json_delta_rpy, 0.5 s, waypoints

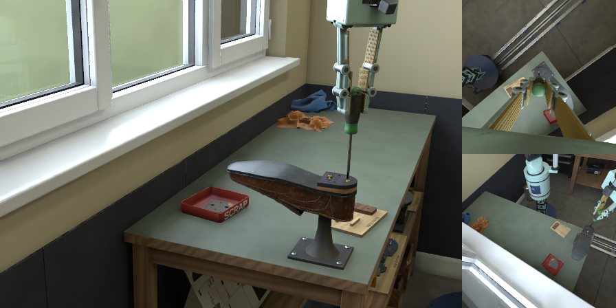R 594 599 1146, 0 -1 -100, 88 47 0, 31. Base. Camera 692 1876 1429, 12 -94 -31, -99 -13 2

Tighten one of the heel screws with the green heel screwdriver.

{"arm": {"position": {"x": 1.3, "y": 2.0, "z": 0.0}, "rotation": {"roll": 0.0, "pitch": 0.0, "yaw": 46.1}, "grip": 0.00}}
